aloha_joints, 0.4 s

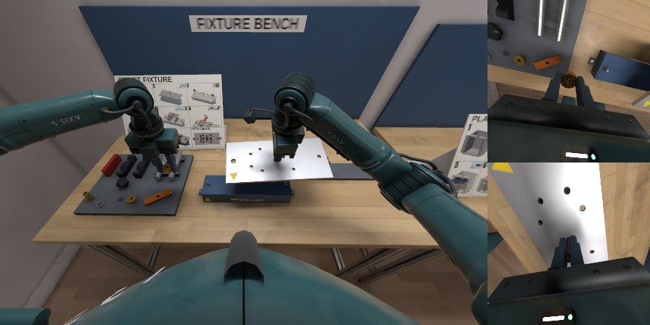R joints 62 23 -53 108 -125 115 -24, 470 -98 154, 24 -2 -97, 97 -4 24, 7. L joints 88 51 -88 108 -91 91 57, 443 221 131, 0 1 -100, 1 -100 -1, 28. Torso joints 428. Base. Head 0 46. Camera 111 0 493, 70 0 -72, 0 -100 0
[1.543, 0.897, -1.536, 1.880, -1.589, 1.591, 0.991, 0.26, 1.080, 0.402, -0.922, 1.877, -2.186, 2.015, -0.422, 0.07, 0.428, 0.000, 0.000, 0.000, 0.000, 0.798]

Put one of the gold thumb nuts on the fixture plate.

[1.544, 0.887, -1.534, 1.880, -1.587, 1.591, 0.999, 0.01, 1.249, 0.237, -1.147, 1.632, -1.923, 1.909, -0.265, 0.00, 0.428, 0.000, 0.000, 0.000, 0.002, 0.797]
